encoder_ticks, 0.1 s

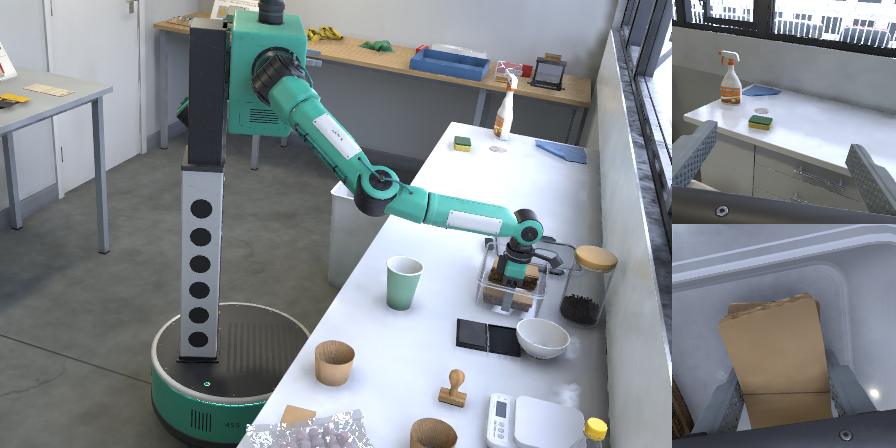R joints 50 43 -39 46 -124 85 16, 673 -586 16, 0 0 -100, -41 -91 0, 61. L joints -40 11 81 135 110 -56 132, 255 553 328, 100 -5 -7, -6 -100 -8, 110. Torso joints 736. Base. Camera -22 -2029 920, 14 89 -44, 99 -11 10
2622,2542,1605,2577,634,3019,2231,61,1589,2171,2965,3588,3295,1408,3544,110,736,0,0,2048

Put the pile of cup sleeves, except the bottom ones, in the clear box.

2622,2542,1606,2576,634,3019,2236,76,1589,2171,2964,3588,3295,1408,3544,110,736,0,0,2048
